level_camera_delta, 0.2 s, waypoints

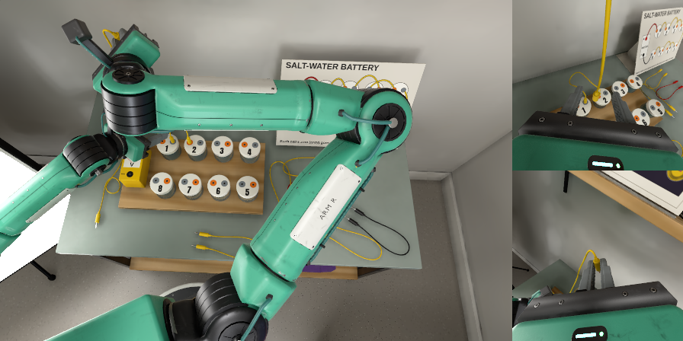R -235 475 445, -33 37 87, 71 -51 48, 11. L -265 804 447, 48 59 65, 80 0 -60, 55. Base. Camera 1062, 1 93 38, 100 -1 0

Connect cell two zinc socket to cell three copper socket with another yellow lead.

R500500500500500500489 L500500500500500500460 B500500500
